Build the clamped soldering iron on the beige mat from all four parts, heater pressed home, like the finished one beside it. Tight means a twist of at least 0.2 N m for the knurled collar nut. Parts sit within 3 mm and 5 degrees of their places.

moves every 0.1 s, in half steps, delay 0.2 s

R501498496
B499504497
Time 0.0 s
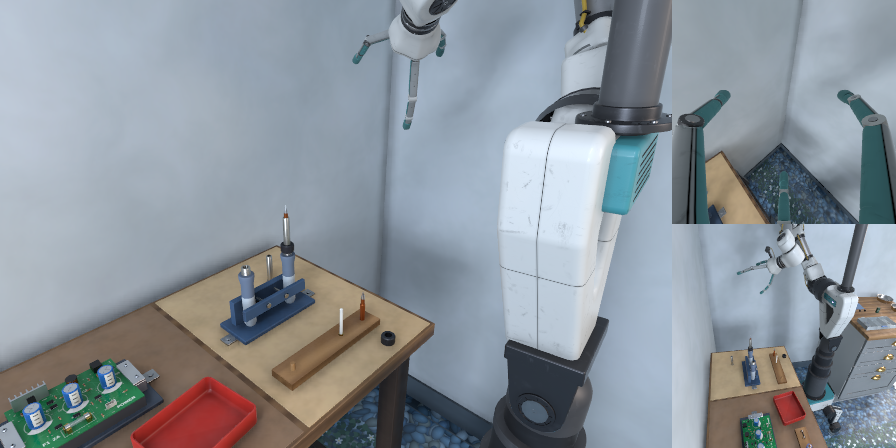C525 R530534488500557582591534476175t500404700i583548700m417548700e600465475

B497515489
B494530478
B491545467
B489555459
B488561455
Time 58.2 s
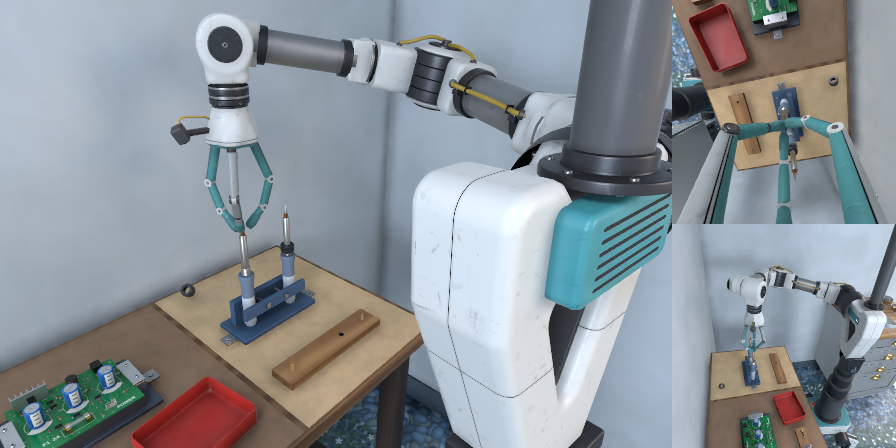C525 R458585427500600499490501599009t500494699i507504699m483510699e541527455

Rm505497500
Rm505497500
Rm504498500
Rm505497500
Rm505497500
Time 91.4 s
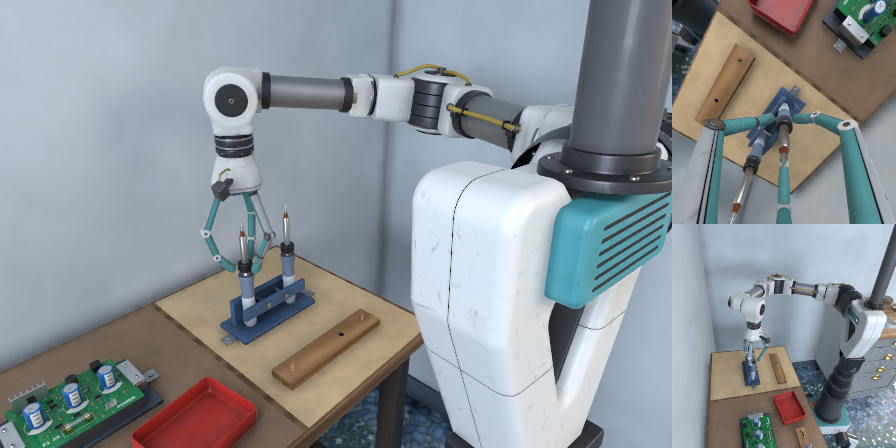C525 R458604427500600499409500541033t500477699i520511699m480512699e542538456

R501498496502442500500
hold
hold
hold
hold
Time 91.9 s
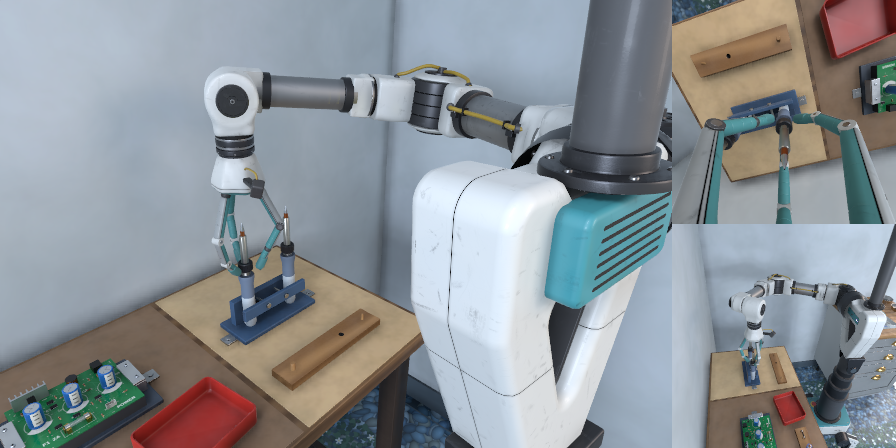C525 R459604427500600500400500497033t500477699i520511699m480512699e543538456

Rt500505500i496498500m504498500
hold
Rt500505500i496498500m504498500
Rt500505500i496498500m504498500
Rt500505500i496498500m504497500
R498498498500506498500t500501499i498499499m502499499
R498498498500546500500t500505498i493496497m508496497
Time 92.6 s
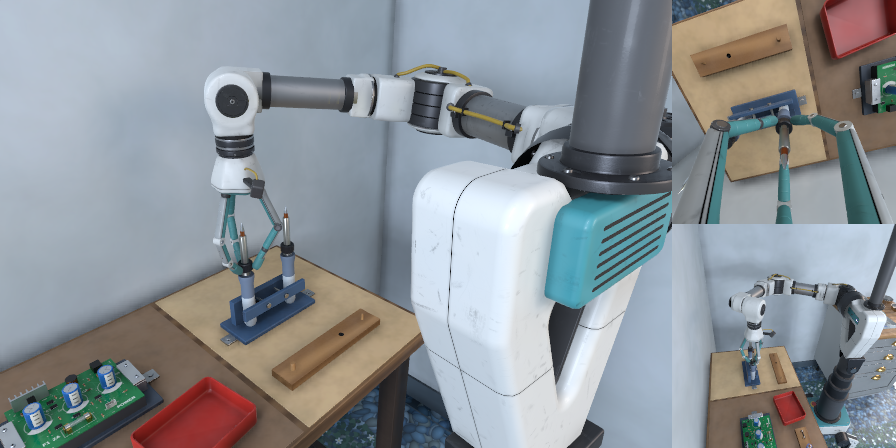C525 R459604427500600500400500497023t500483700i515509700m484510700e543538456

R498498498500590500500t500509496i488493495m513493495
R500498498500628500500t500511496i486493495m514491495e506496503
R500498498498642500500m512491495
R500498498498648500500t500510497
R500498498498648502500i485493495
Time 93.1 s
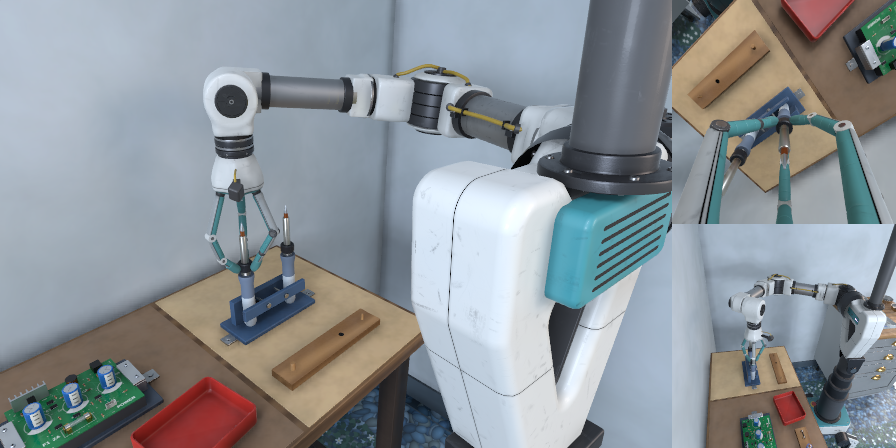C525 R459604427500600500415500553021t500484698i515508699m485510699e542538456

R500498498500648502500
R501498496500648500500
R501498496500648500500
R501498496498650500500
R500498498500650500500
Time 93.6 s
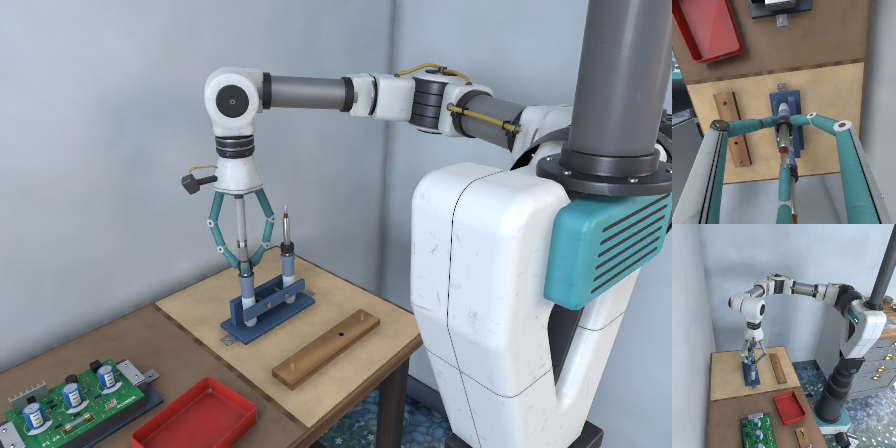C525 R458604427500600499503501600021t500484699i515508699m486510699e543538456

R501498496500650500500i485494495m511490496
R501498496500648500500
R501496496500648502500
R503498496500648502500
R501498496498648502500e502496500
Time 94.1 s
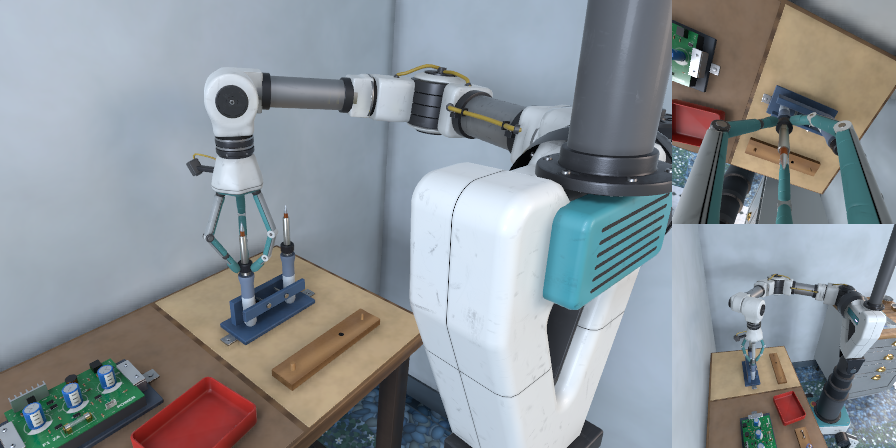C525 R458604427499600500588501547021t500484699i515508699m486509699e543538456

R501498496498648500500
R501498496498648500500
R501498496500648500500
R501498496500648500500
R501496496500650500500
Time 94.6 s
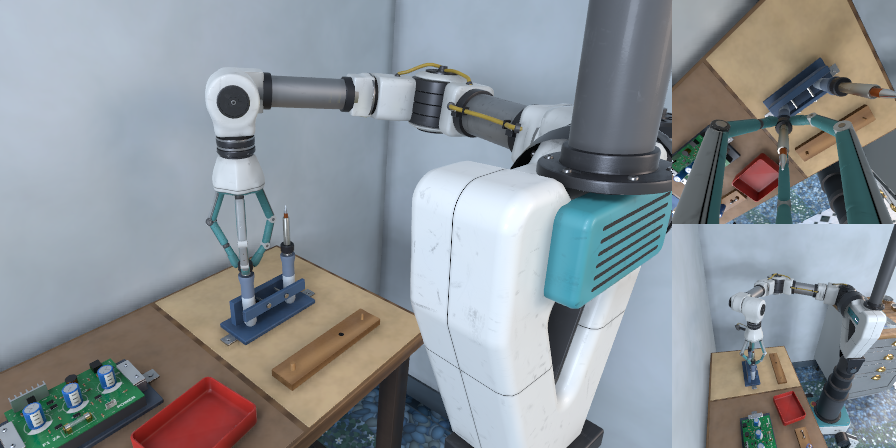C525 R458604428499600500585501448021t500483699i515508699m485509699e543538456

R499498496498650500500
R499498496498650502500
R499498496500648502500
R499498496500648500500
R499498496500648500500
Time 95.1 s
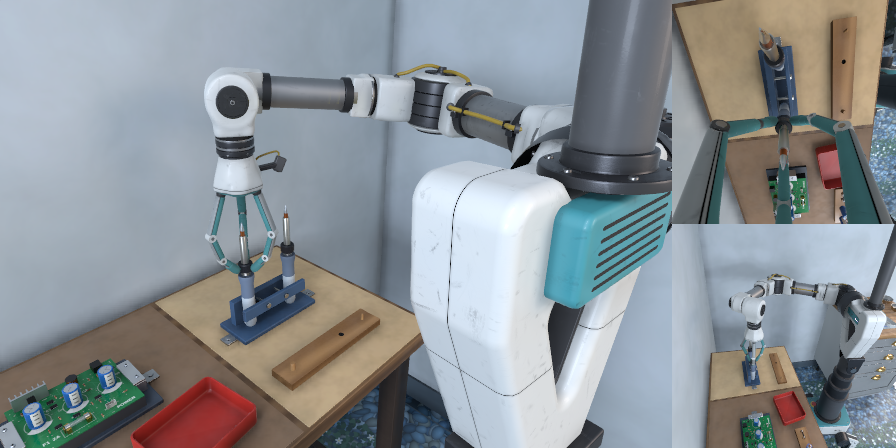C525 R459604427499600500497500400021t500483699i514508699m485508699e543538456

R499498496498648500500
R500498498500642500500
R500498498500602500500
R500498498500558500500
hold
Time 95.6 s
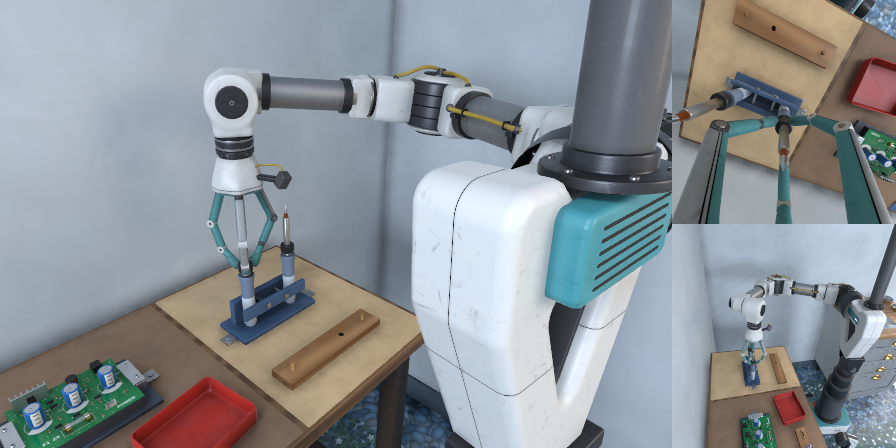C525 R459604427500600500415500447021t500483699i514508699m485508699e542539456

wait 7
Rt500505499i493497498m506495498
Rt500499500i500500501m500500501
Ri501500500m499500500
R498498498500492500500t500498500i501501500m499501500
R498500498500454500500t500498500i501501499m498501499
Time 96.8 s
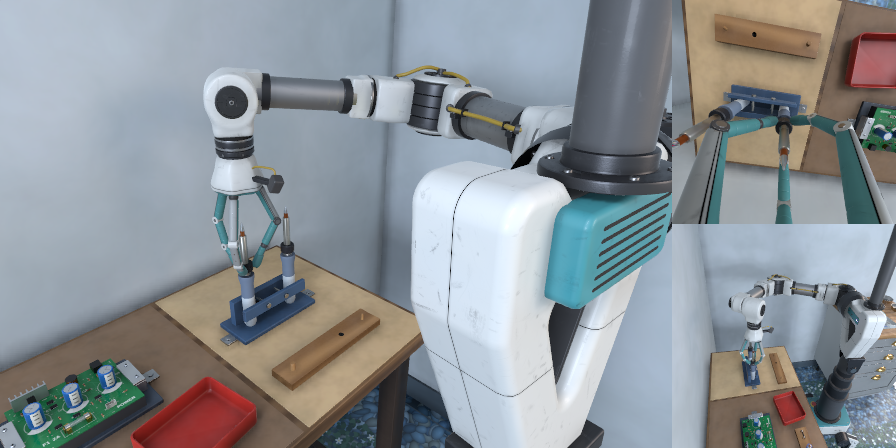C525 R459604427500600500410500456024t500482699i516509700m483509700e542539456

R498500498500408500500t500497500i502501500
R500498498500374500500i503502500m497501500
R500498498502358498500m498501500
R501498496502354498500t500499500i502501500
R501498496502352498500t500498500m499501500
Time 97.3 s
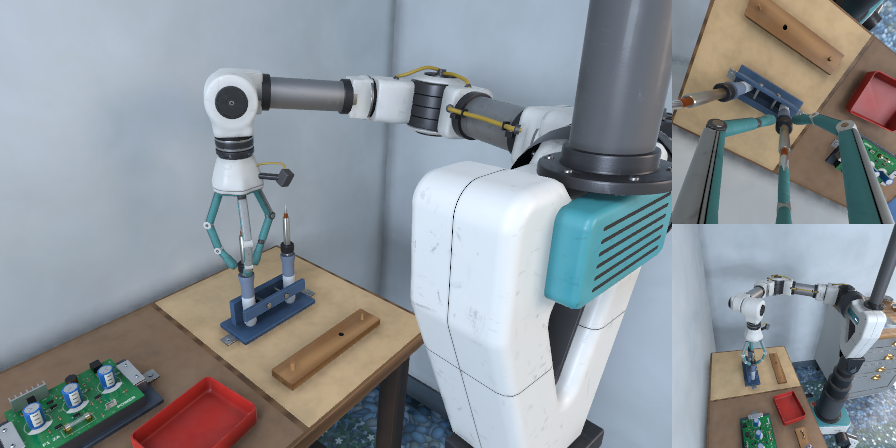C525 R459604428500600500451500413031t500479699i519511699m481511699e542539456

R501498496500350500500
R500498498500350500500i501500500
R500498498500352500500
R498498498502352500500
R499498496502352498500
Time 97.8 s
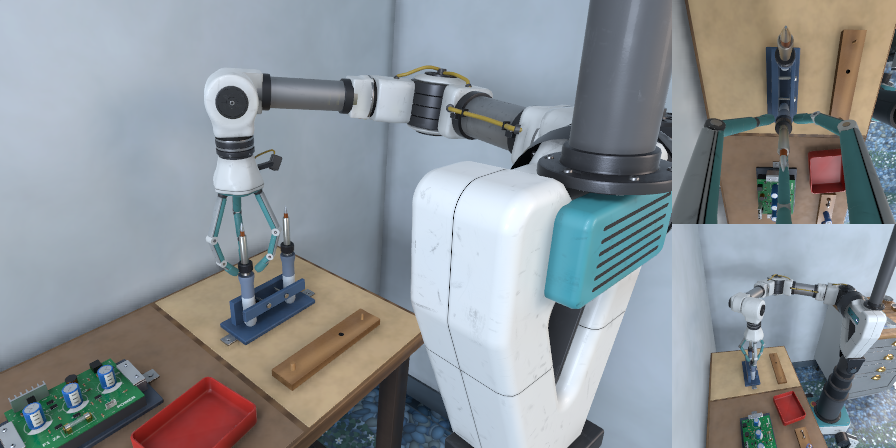C525 R459605428500600500551500414034t500477699i520511699m480512699e543539456

R499498496502352498500
R501498496500352498500
R500498498500352500500
R500498498500352500500
R500498498500350500500
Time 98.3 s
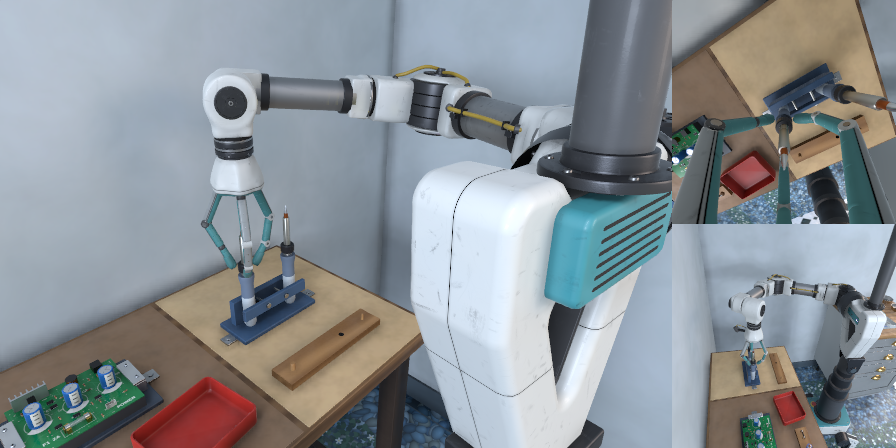C525 R459605427500600500600500500034t500477699i520511699m480512699e542539456

R498498498500350500500
R498498498500350500500
R500498498500352500500
R501498496502352500500
R501498496502352500500
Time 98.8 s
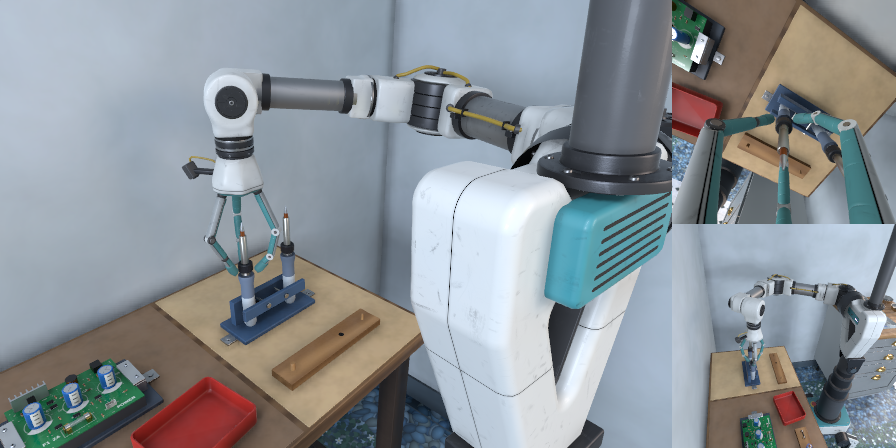C525 R458605428500600500549501587034t500477699i520511699m480512699e542539456

R499498496502352498500
R498498498500352498500
R500498498500352498500
R500498498500352500500
R500498498500352500500
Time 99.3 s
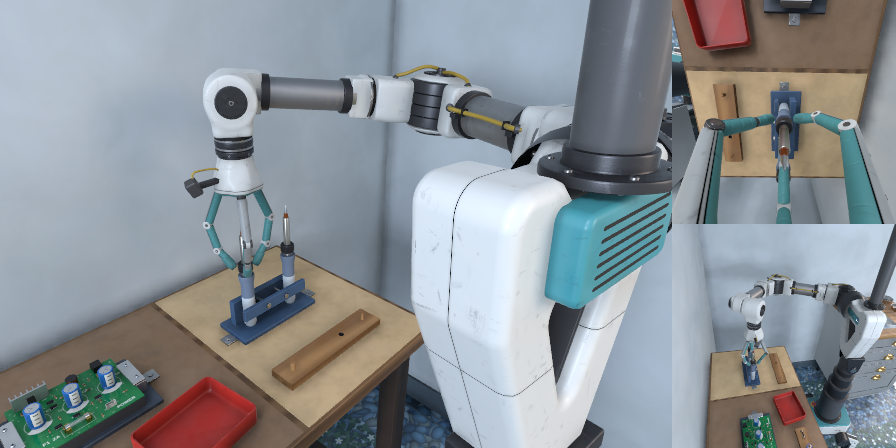C525 R458605427500600500450500586034t500477699i520511699m480512699e542539456

R500498498502352500500
R498498498502358498500
R501498496502398498500
R501496496500442498500
hold
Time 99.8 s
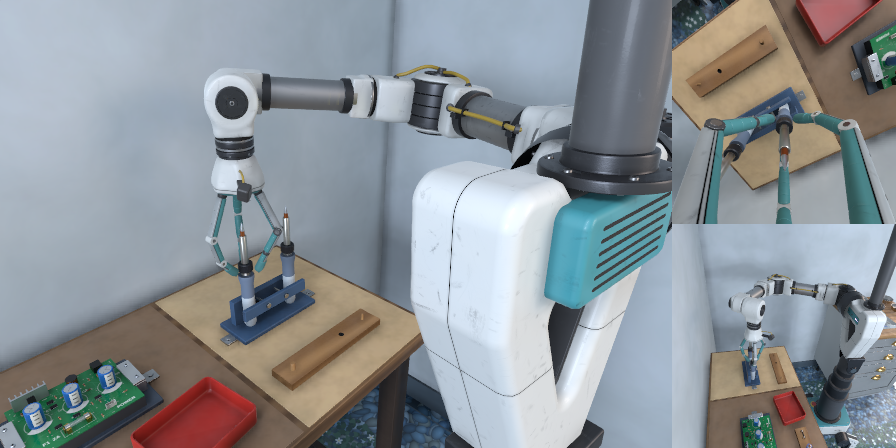C525 R458605428500600500400500506034t500477699i520511699m480512699e542538456

hold
R498498498
hold
Rt500504500i495498500m504498500
hold
Rt500504500i496498500m504498500
Rt500504500i496497500m504498500
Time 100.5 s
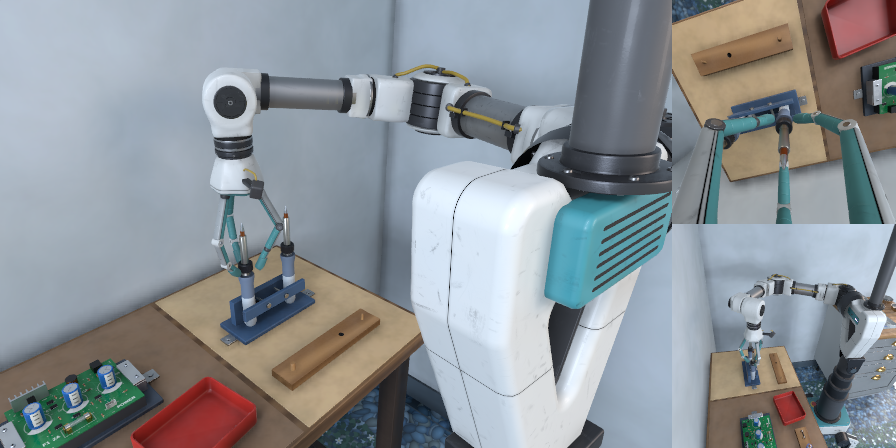C525 R458604428500600500400500496029t500479699i518510700m482511699e542538456

Ri496497500m504498500
Rt500499500i498499499m501499499
R500498498500524500500t500504498i493496497m506496497
R500498498500568502500t500508497i488493495m511494495
R500498498500612502500t500510497i485492495m514492495e506496503
R501498496502636500500i485493495
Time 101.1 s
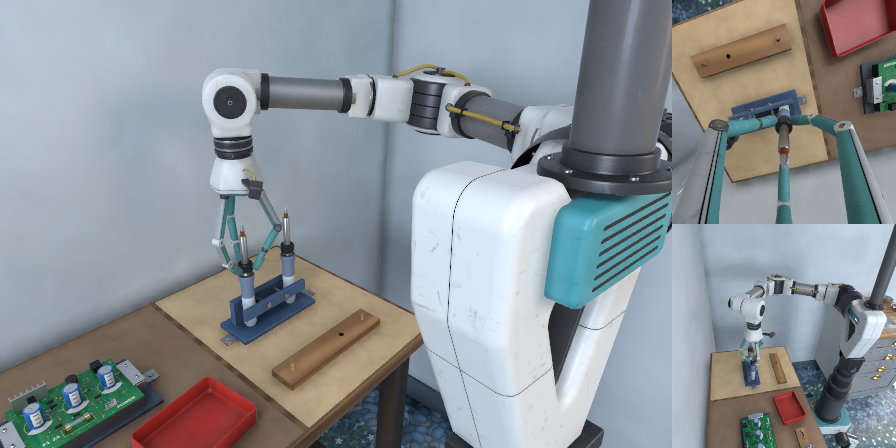C525 R458605428500600500400500508022t500483698i515508699m485509699e542539456

R501498496502646500500m512491496
R501498496500648500500
R500498498500648502500
R500498498500648502500
R500498498500648500500
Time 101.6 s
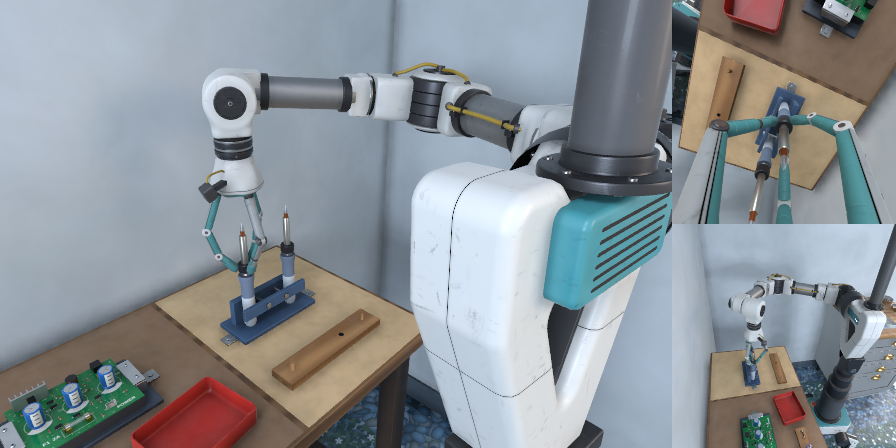C525 R459605428500600500452500588021t500483698i515508699m486509699e542538456

R501498496500650500500
R500498498500650500500i484494495
R500498498502650500500
R500498498502648500500
R501498496500648500500
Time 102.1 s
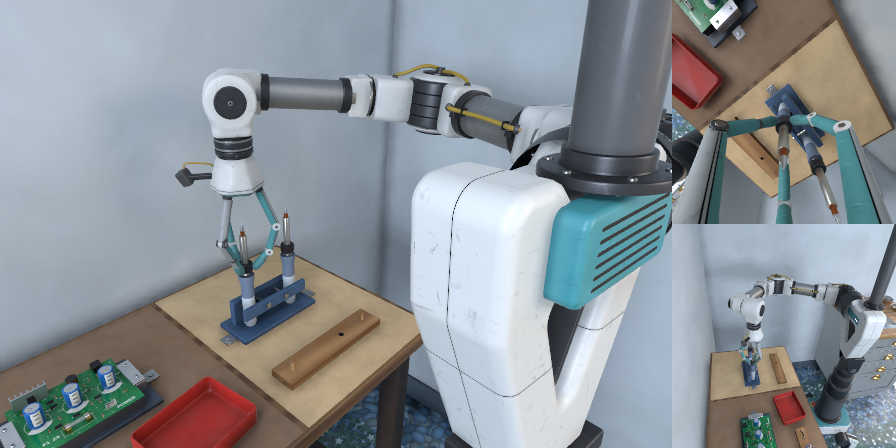C525 R459605428501600500553500585021t500483698i515508699m486508699e542538456

R500498498500648500500
R500498498500648500500e502496500
R500498498500648500500
R501498496502648500500
R501498496502650500500t500506499i490497497m508494497
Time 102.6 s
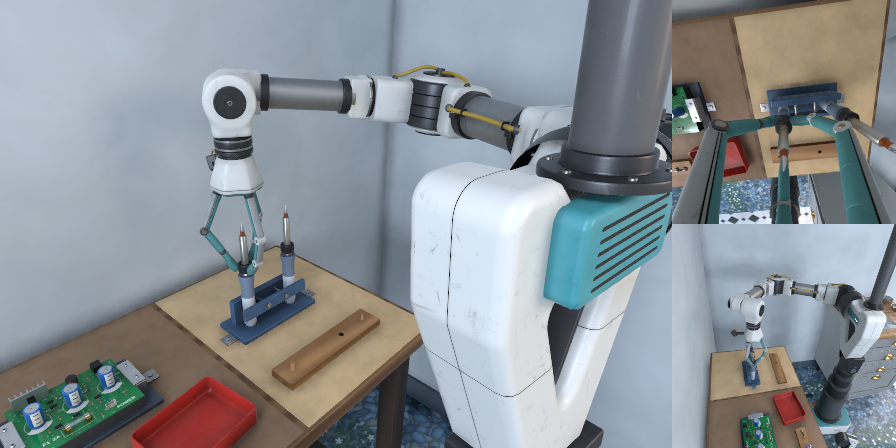C525 R459605428501600500600499498021t500483698i514508699m485508699e542538456

R501498496500650500500
R498498498500650500500
R498498498500648500500
R498498498500648500500
R501498496502648500500
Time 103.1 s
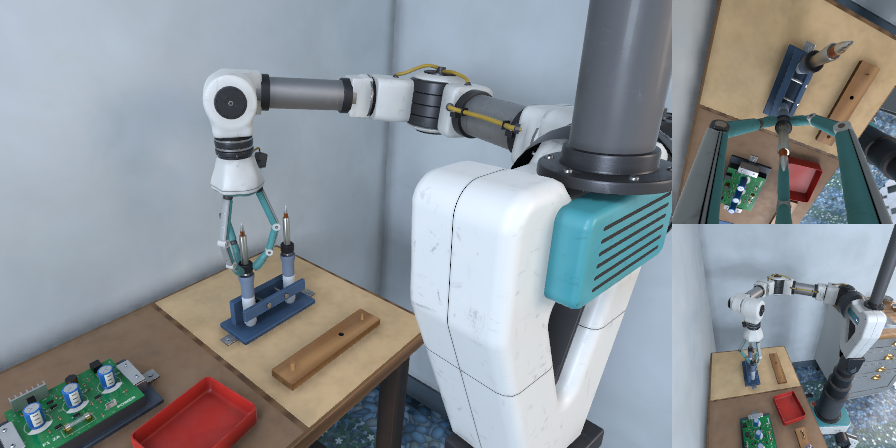C525 R459605428500600499548499412021t500483699i514509699m485508699e542538456

R500498498502650500500
R500498498502650500500
R500498498500648500500
R500498498500648502500
R500498498500624500500
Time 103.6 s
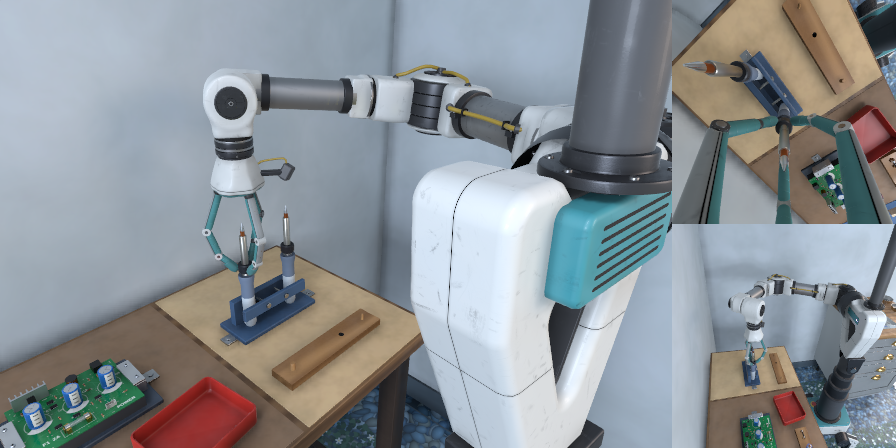C525 R459605427500600500448500415021t500483699i514509699m485508699e542539456

R500498498500580500500
hold
hold
hold
hold
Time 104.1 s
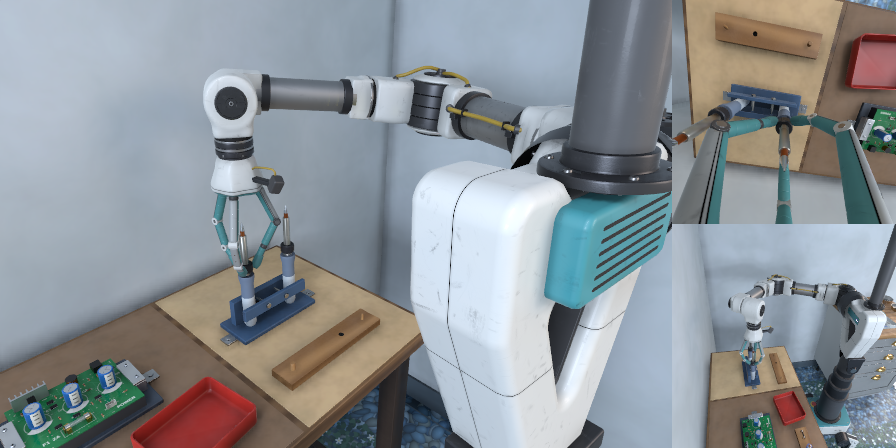C525 R459605428500600500411500455021t500483699i514509700m485509699e542539456

Rt500504499i492496498m507495498
Rt500501499i497499499m502498499
Rt500499500i501500500m499500500
R500498498500492500500t500499500i501501500m499501500
R501498496500456500500t500498500i501501500m498501500
R499498496500414500500t500497500i502501500m498501500
R499498496502380500500t500496500i503501500m497502500e500494500
R499498496502364500500i503502500m498501500
R500498498502360500500
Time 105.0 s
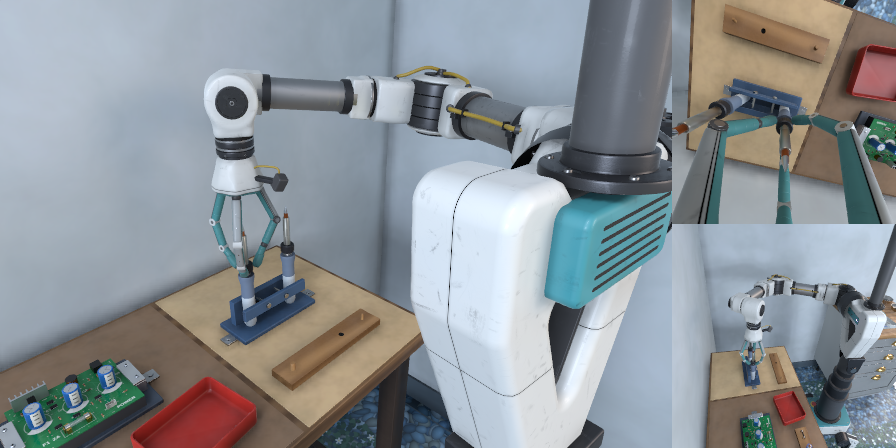C525 R459605428500600499426500432028t500480699i517511700m482511699e542539456

R500498498500358500500t500499500i501500499m499500500
R500498498500358500500
R498498498500358500500
R499498496500360500500
R499498496500360500500
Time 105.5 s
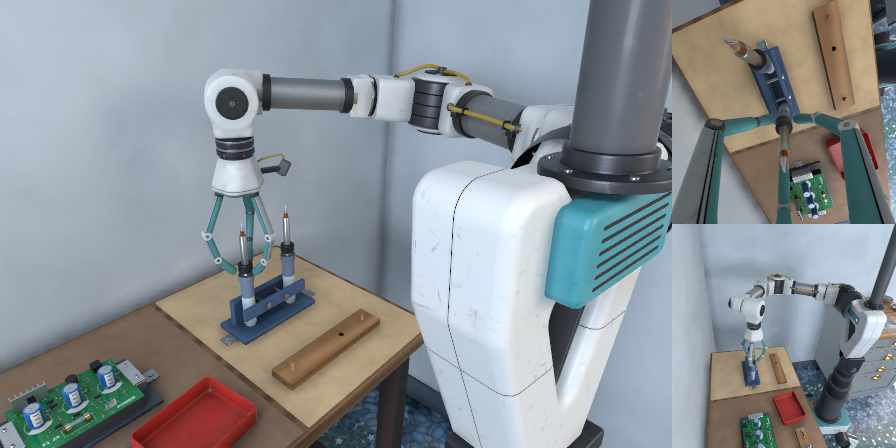C525 R459605428500600500516500401033t500477699i520512699m480511699e543538456

R501498496500360500500
R500498498500358500500
R500498498500358500500
R498498498500358500500
R499498496500358500500
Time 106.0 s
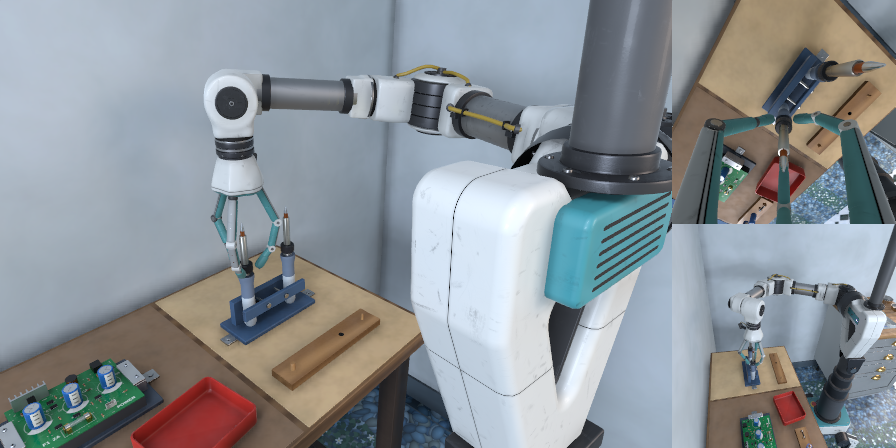C525 R459605428500600499591499459033t500477699i520512699m480511699e542539456

R499498496500360502500
R500498498500360502500
R500498498500360502500
R500498498502358500500
R500498498502366500500
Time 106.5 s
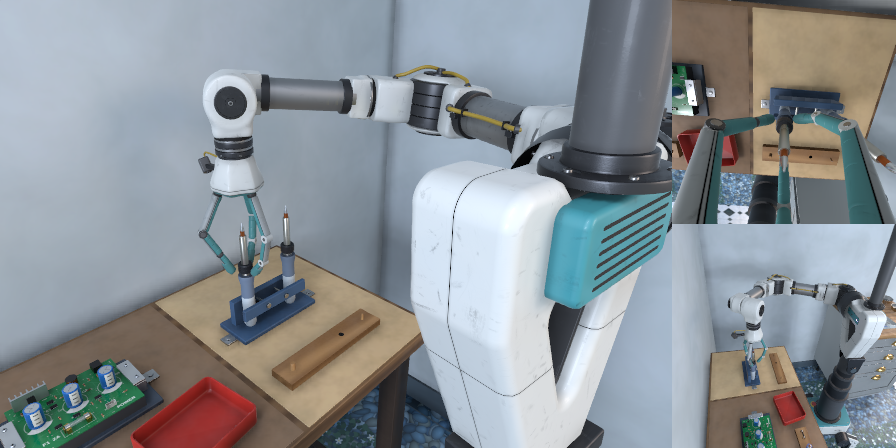C525 R458605427500600499584501554033t500477699i520512699m480511699e542539456

R501498496502402500500
R500498498500446500500
hold
hold
hold
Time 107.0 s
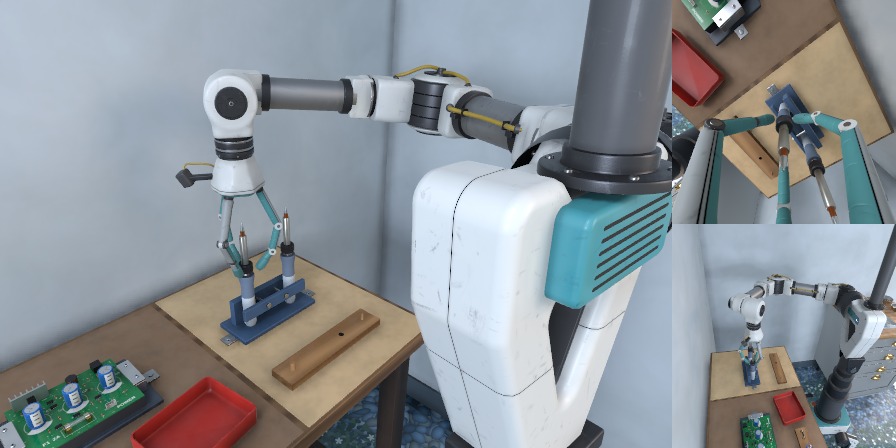C525 R459605428500600499527501596033t500477699i520512699m480511699e542539456

hold
Rt500504500i496498500m504498500
hold
Rm504498500
Rt500504500i497498500m504498500
Ri496498500m504498500
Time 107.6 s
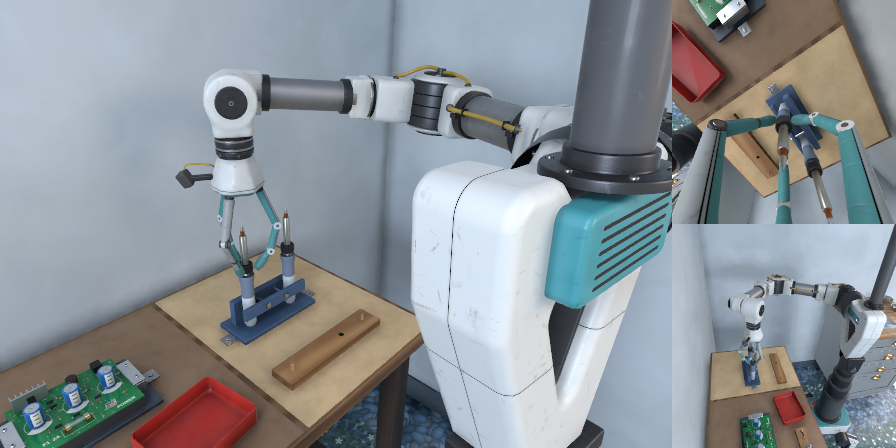C525 R459605428500600499526501596025t500481699i516510699m484509700e542539456

R501498496500506500500t500499500i500499500m501500500
R501498496500540500500t500507498i490494497m510494496
R500498498500582500500t500516494i480488491m520488491
R498498498500616500500t500522492i472485487m527483487
R498498498500630498500t500520492
R498496498500634498500i473486488e500494500
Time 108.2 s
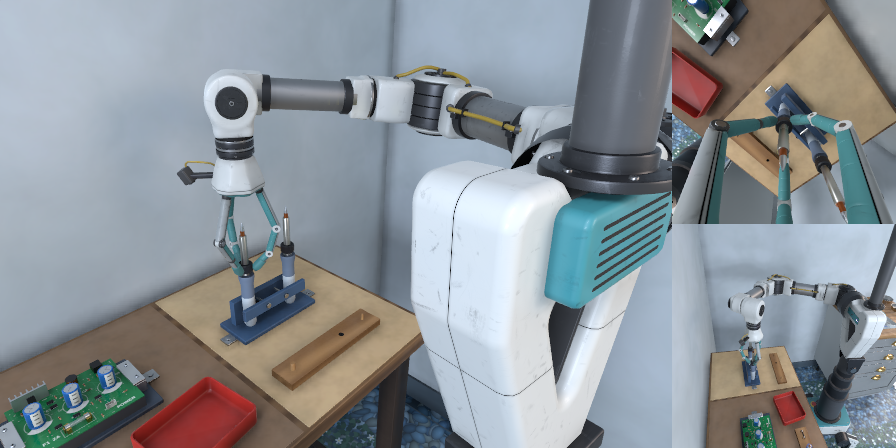C525 R459605427500600499558501582020t500483698i515508699m487509699e542539456

R500496498500634498500t500519493
R500496498502634500500
R500496498502634500500
R500496498500636500500
R500496498500636500500
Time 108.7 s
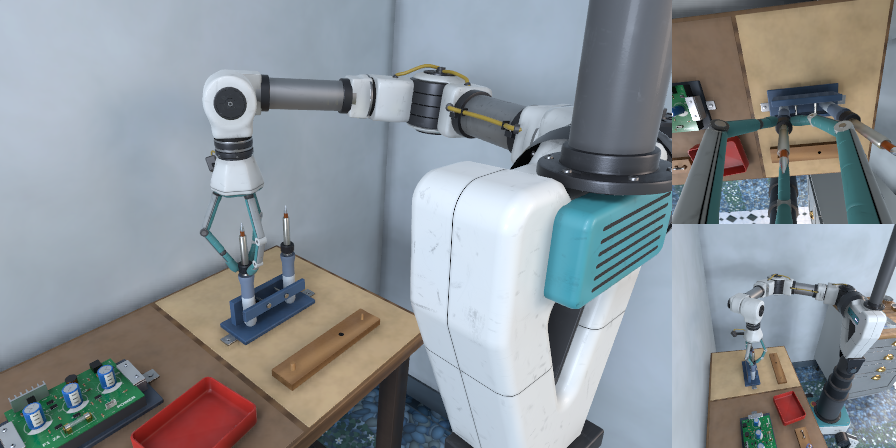C525 R458605427500600499600500501020t500484698i514508699m486508699e542538456

R500496498500636500500
R500496498500628500500
R500496498500592500500
R500496498500552500500
hold
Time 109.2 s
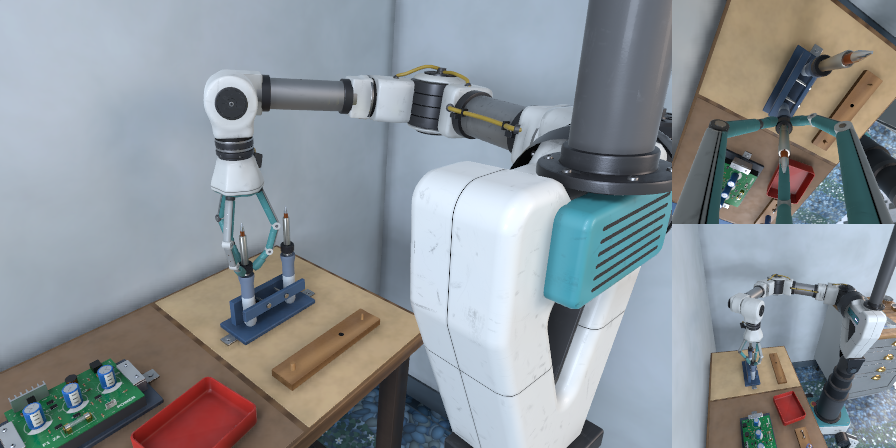C525 R458605428500600499563499422020t500484698i514509699m486509699e543539456

hold
hold
hold
R501496496500512498500
R501496496500522498500
R500496498500532500500
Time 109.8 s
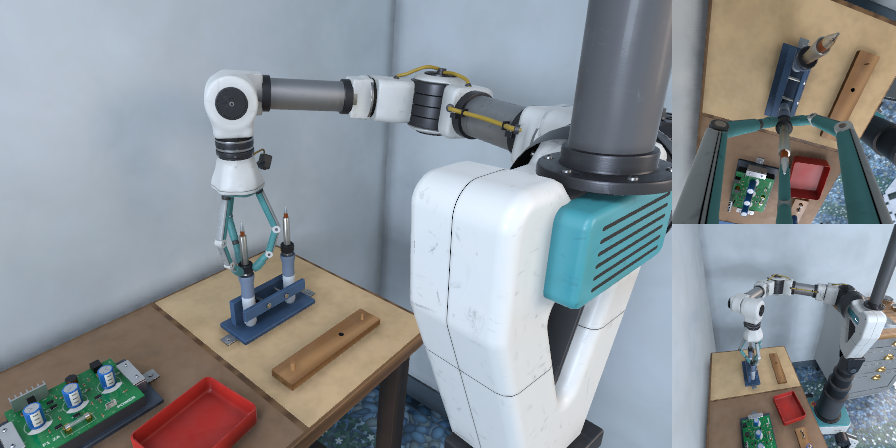C525 R458605428500600499556499417020t500484698i515508699m486509699e543539456

R500496498500534500500
R502496498500536500500i473487488m525482488
R500496498500536500500
R501496496500536500500
R501496496500536500500
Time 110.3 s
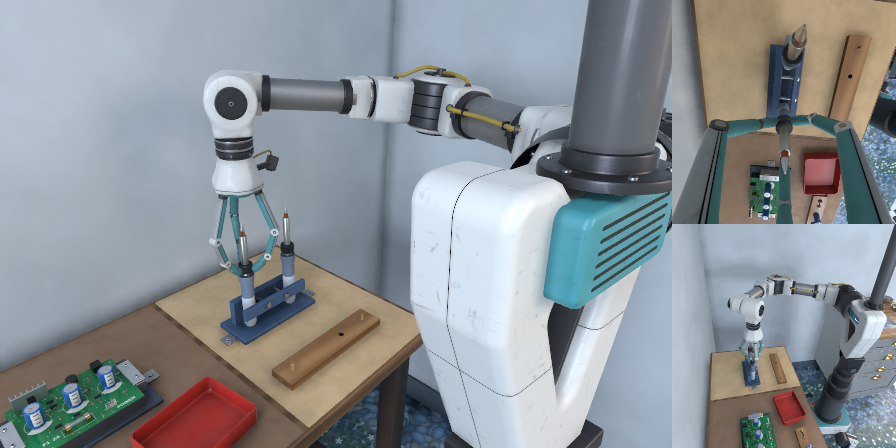C525 R458605428500600499535499406020t500484698i515508699m486509699e543539456

R501496496500536500500
R500496498500536498500
R502496498500536498500i471489488m524481488
R501496496500534500500
R501496496500534500500i471490488m523478488
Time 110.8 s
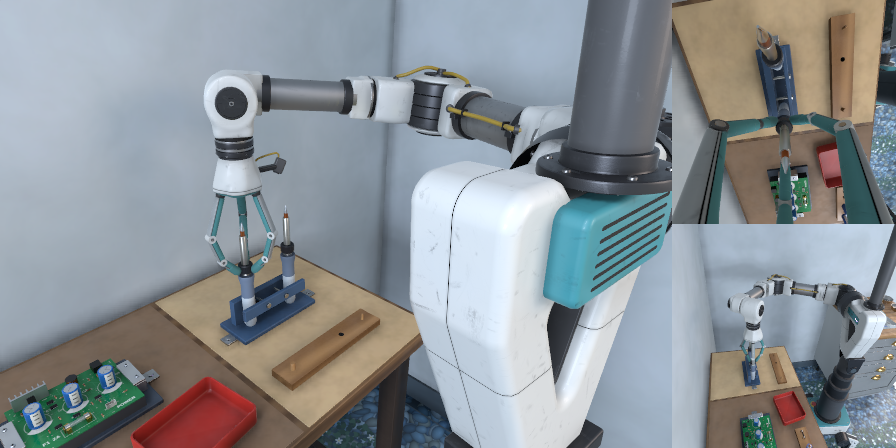C525 R458605428500600498510498401020t500484698i515507699m487511699e542539456

R500496498500536500500
R500496498500536500500m522476488
R500496498500536500500
R500496498500536500500i471492488m521475487
R501496496500536498500
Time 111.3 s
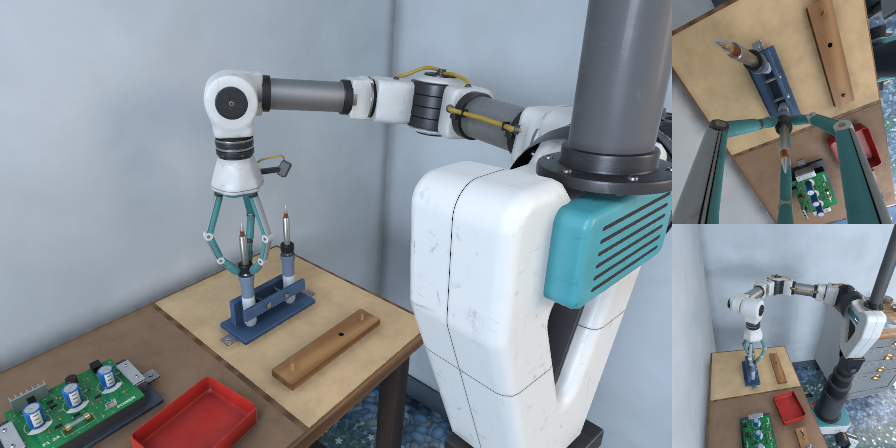C525 R458605428500600498486498401020t500484698i515506699m487510699e543539456

R501498496500536498500t500518494i470494488m521475487
R501498496500534498500
R500496498500528500500
R500496498500522500500i469495488m521474487
R500496498500516500500
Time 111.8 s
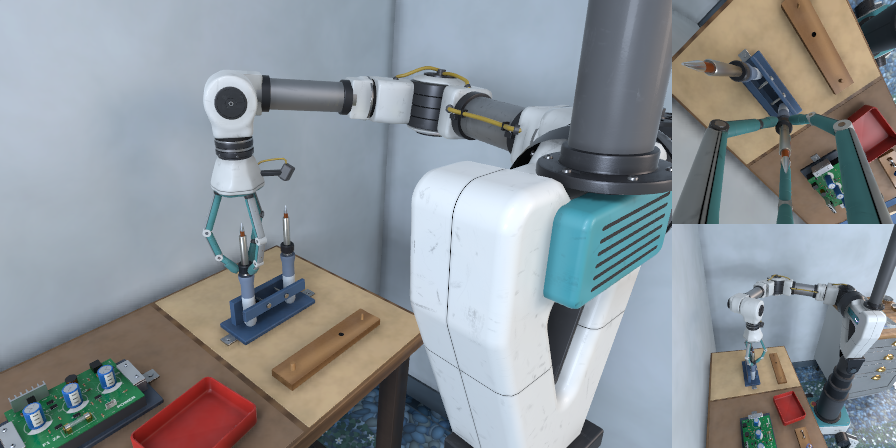C525 R458605428500600498463498407020t500484698i515506698m487510699e542539456

R501498496502514500500i468496488m520473487
R500498498500500500500
hold
Ri468497488m520472487
hold
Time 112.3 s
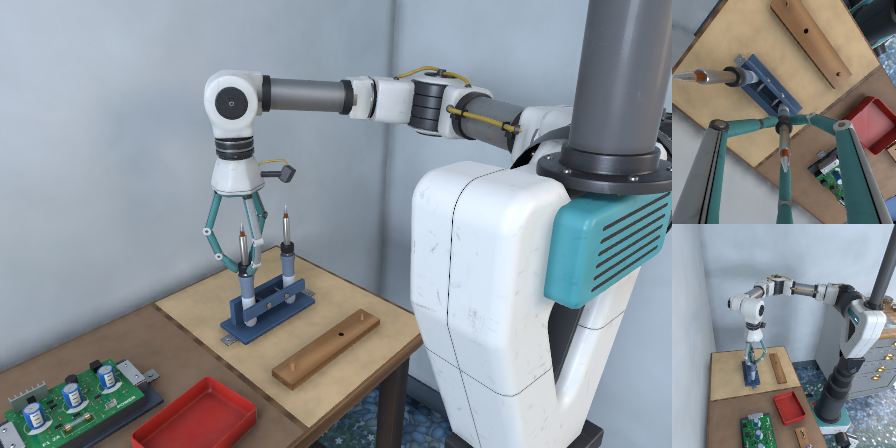C525 R458605428500600498459498409020t500484698i515507698m487510699e543539456

hold
Rt500516495i475491490m522481489
Rt500507498i487498496m509489496
Rt500499500i500499500m500501500
R500494498t500499500i501501500m499500500
R501482496t500498500i501501500m498500500
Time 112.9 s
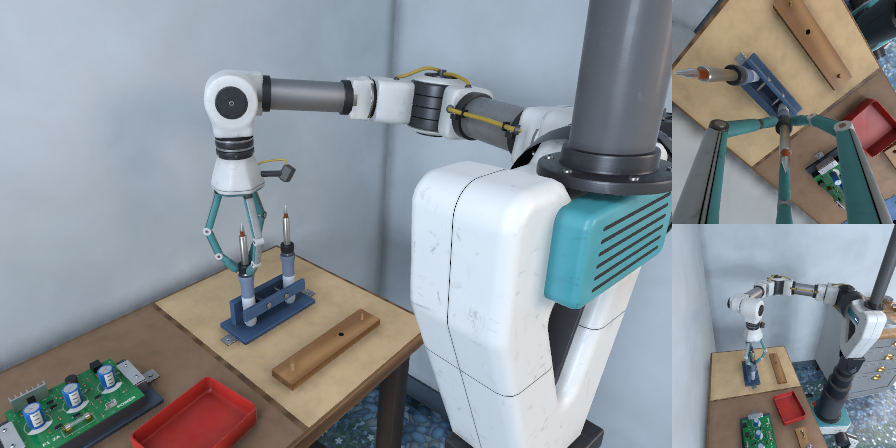C525 R458605428500600498459498409021t500483698i515508699m486509699e543539456

R499462496t500498500i501502500
R499430496t500496500i502502500m497501500
R501404496t500490501i509505500m491505500
R500382498t500488501i511506500m488506500
R503378496502500502500t500491501i509505500
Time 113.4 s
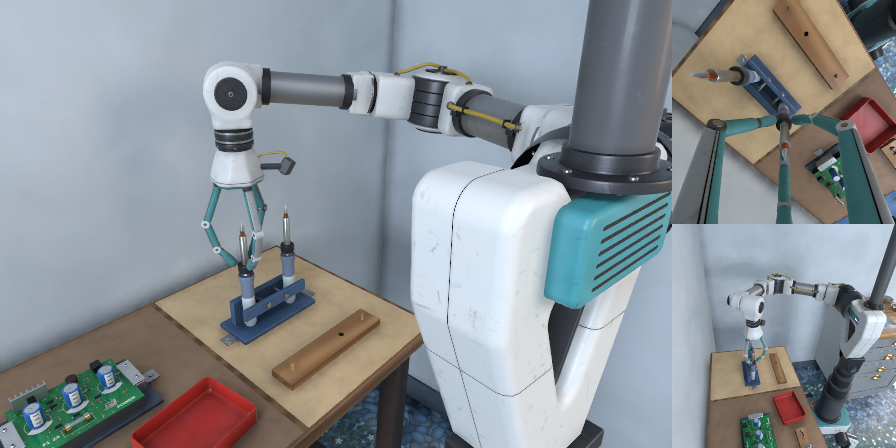C525 R458598428500600498459498409029t500478698i518510699m482511699e542535456

R505396495508500513500
R508424491514500527500t500498500
R513446492518498537500
R516456490522498542500
R518460489522498542500
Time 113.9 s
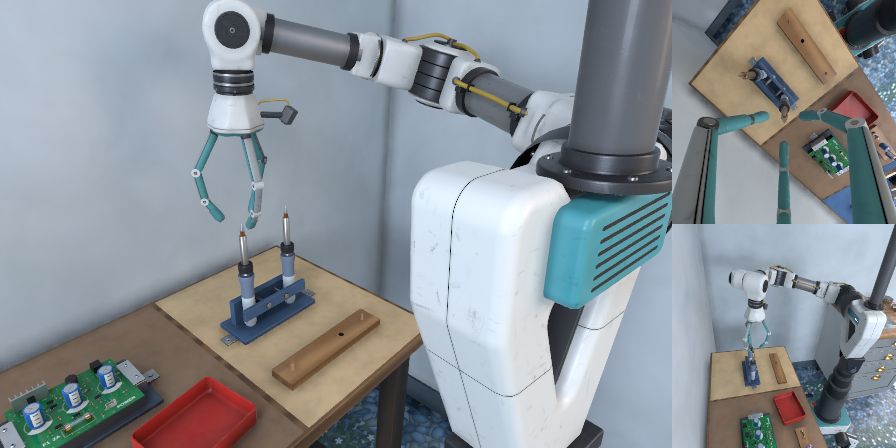C525 R459578427491600503459499409053t500467699i529516699m471516699e547525457

R518462487522500542500
R519462485520500542500
R518462487520500542500
R521464485520498542500
R523466485522498542500
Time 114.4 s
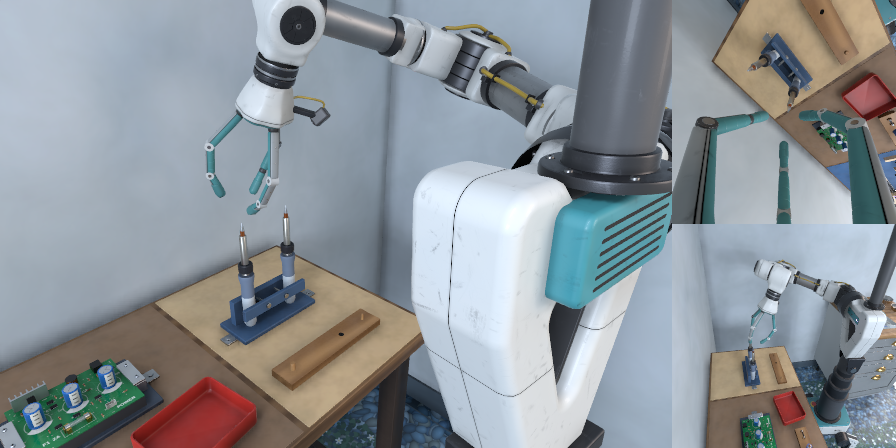C525 R460570427463591518459501409054t500466699i529516699m471516699e561523460

R523468485520498542500
R523472485520500540500
R521484485517500533500
R516496486514500529500e546510505
R512506490511498520500
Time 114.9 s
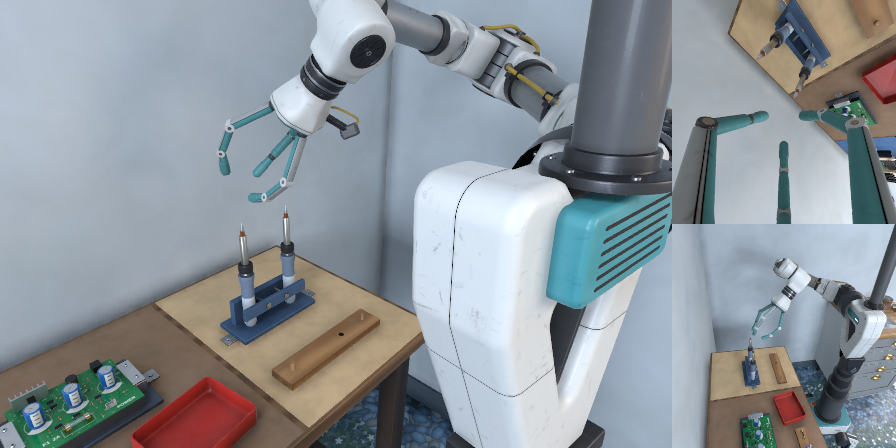C525 R463562425438573530459503409054t500466699i529516699m471516699e573523462

R505508493508498515500
R503506494
hold
R499500496
hold
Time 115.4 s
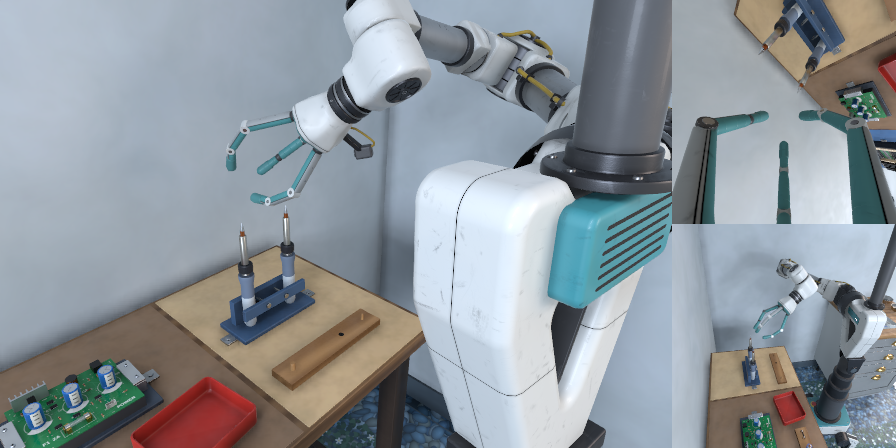C525 R465563424430562534459504409054t500466699i529516699m471516699e577525462

hold
hold
hold
R499500496
hold
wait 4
